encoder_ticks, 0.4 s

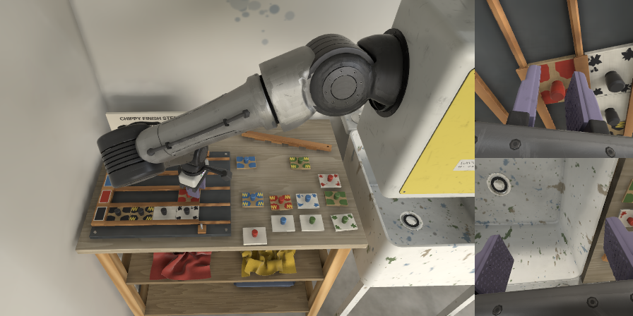R joints -18 23 -20 140 23 -109 22, 221 -184 1028, -2 14 -99, -24 96 14, 94. L joints -16 68 -32 97 54 -50 90, 249 503 881, 0 0 -100, -91 41 0, 28. Torso joints 581. Base. Camera -408 394 1743, 67 -2 -74, -2 -100 0
1843,2314,1818,3638,2310,802,2299,94,1871,2816,1687,3148,2661,1485,3068,28,581,0,0,2048

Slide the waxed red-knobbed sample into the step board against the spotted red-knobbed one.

1843,2314,1818,3637,2309,803,2298,94,1890,2754,1661,3273,2524,1372,3225,60,581,0,0,2048
